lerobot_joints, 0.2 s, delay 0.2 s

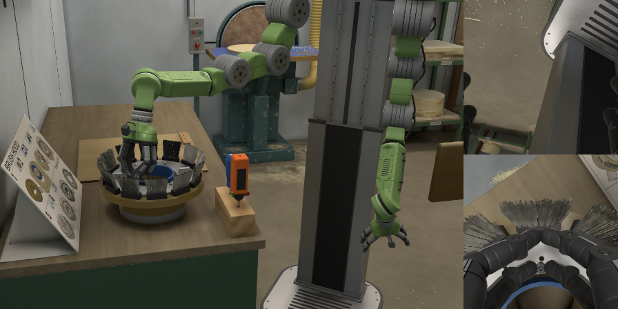R joints 25 24 47 26 161 95 -149, 664 -417 1002, 34 3 -94, 10 -99 0, 0, tips 18 -6 146, 18 7 146, -18 11 147, -18 -11 147. L joints 7 -25 16 57 147 95 -98, 88 215 643, -53 0 -85, 36 -90 -23, 126, tips 18 74 147, 18 -74 147, -18 -74 147, -18 74 147. Torso joints 826. Base. Camera 1703 363 1577, -84 -39 -37, -43 90 2
{"right_j1.pos": 24.5, "right_j2.pos": 24.2, "right_j3.pos": 46.7, "right_j4.pos": 26.0, "right_j5.pos": 161.1, "right_j6.pos": 95.5, "right_j7.pos": -149.5, "right_grip.pos": 0, "right_thumb_x.pos": 18.1, "right_thumb_y.pos": -6.4, "right_thumb_z.pos": 145.6, "right_index_x.pos": 18.4, "right_index_y.pos": 6.8, "right_index_z.pos": 145.8, "right_middle_x.pos": -18.4, "right_middle_y.pos": 10.7, "right_middle_z.pos": 146.9, "right_ring_x.pos": -18.4, "right_ring_y.pos": -11.5, "right_ring_z.pos": 146.9, "left_j1.pos": 6.9, "left_j2.pos": -24.6, "left_j3.pos": 15.6, "left_j4.pos": 56.7, "left_j5.pos": 147.4, "left_j6.pos": 95.3, "left_j7.pos": -98.3, "left_grip.pos": 100, "left_thumb_x.pos": 18.4, "left_thumb_y.pos": 74.0, "left_thumb_z.pos": 146.6, "left_index_x.pos": 18.4, "left_index_y.pos": -74.1, "left_index_z.pos": 146.5, "left_middle_x.pos": -18.4, "left_middle_y.pos": -74.1, "left_middle_z.pos": 146.5, "left_ring_x.pos": -18.4, "left_ring_y.pos": 74.1, "left_ring_z.pos": 146.5, "t1.pos": 826.2, "forward.pos": 0.0, "left.pos": 0.0, "turn_left.pos": 0.0}

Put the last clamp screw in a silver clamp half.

{"right_j1.pos": 24.6, "right_j2.pos": 25.0, "right_j3.pos": 43.5, "right_j4.pos": 25.7, "right_j5.pos": 162.6, "right_j6.pos": 92.1, "right_j7.pos": -148.6, "right_grip.pos": 0, "right_thumb_x.pos": 18.1, "right_thumb_y.pos": -4.4, "right_thumb_z.pos": 144.6, "right_index_x.pos": 18.4, "right_index_y.pos": 3.2, "right_index_z.pos": 144.0, "right_middle_x.pos": -18.4, "right_middle_y.pos": 2.8, "right_middle_z.pos": 144.0, "right_ring_x.pos": -18.4, "right_ring_y.pos": -3.5, "right_ring_z.pos": 144.1, "left_j1.pos": 6.9, "left_j2.pos": -24.6, "left_j3.pos": 15.6, "left_j4.pos": 56.7, "left_j5.pos": 147.4, "left_j6.pos": 95.3, "left_j7.pos": -98.3, "left_grip.pos": 100, "left_thumb_x.pos": 18.4, "left_thumb_y.pos": 74.0, "left_thumb_z.pos": 146.6, "left_index_x.pos": 18.4, "left_index_y.pos": -74.1, "left_index_z.pos": 146.5, "left_middle_x.pos": -18.4, "left_middle_y.pos": -74.1, "left_middle_z.pos": 146.5, "left_ring_x.pos": -18.4, "left_ring_y.pos": 74.1, "left_ring_z.pos": 146.5, "t1.pos": 826.2, "forward.pos": 0.1, "left.pos": 0.0, "turn_left.pos": 0.0}
